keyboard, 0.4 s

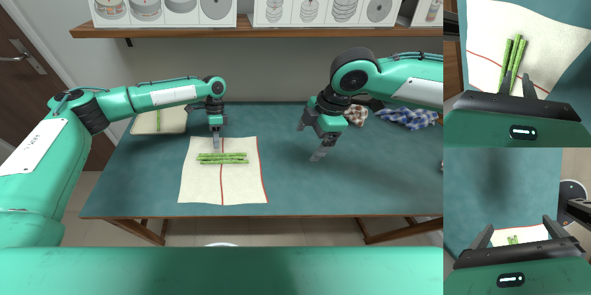R 256 351 314, 0 100 0, 2 0 -100, 110. L -22 464 405, 3 91 -41, -11 41 90, 24. Base. Head 0 50. Camera 1295, 0 77 64, 100 0 0

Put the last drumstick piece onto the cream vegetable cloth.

L> a44 r16 w23 i6 q13 j5 z3
